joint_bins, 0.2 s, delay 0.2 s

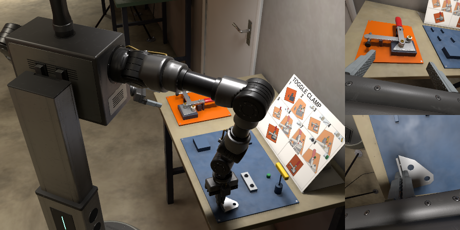R joints 40 96 -125 116 -6 -21 -135, 70 -559 889, 0 0 -100, 68 -73 0, 3. L joints 29 16 -66 93 -14 -22 -144, 488 -107 965, 42 -81 -41, -89 -46 0, 110. Torso joints 911. Camera -900 -823 2086, 71 33 -62, 41 -91 -2

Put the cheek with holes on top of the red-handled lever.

135 123 146 142 99 114 148 0 128 128 128 128 128 128 128 255 128
